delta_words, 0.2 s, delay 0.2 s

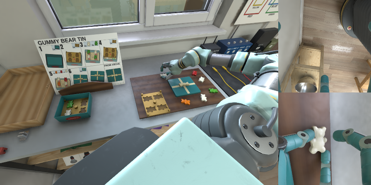R 172 493 581, -43 80 42, 33 -30 90, 37, tips 0 -27 146, 21 12 145, -24 16 147. L -464 357 -178, 0 100 0, 58 0 82, 142, tips 0 82 147, 71 -41 147, -71 -41 147. Base. Head -37 50. Camera 525, 0 77 64, 100 0 0

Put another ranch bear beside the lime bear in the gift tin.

R right 1 up 7 tipaway 0 close 16t500505499i499499499m505495498 L right 0 B500500500
